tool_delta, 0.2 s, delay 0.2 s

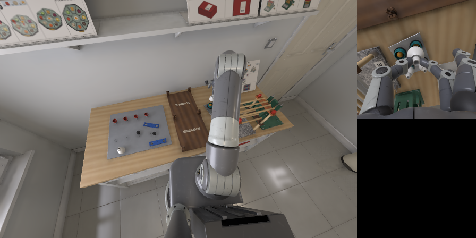R 302 745 730, 0 100 4, 3 -4 100, 14, tips 0 -20 175, 30 94 177, 0 17 177, -30 94 176. Base. Head -5 57. Camera 922, 0 84 54, 100 0 0

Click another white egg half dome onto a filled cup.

R492503502499500500486t500513495i500500500m500480492r500500500 B500500500 E500500
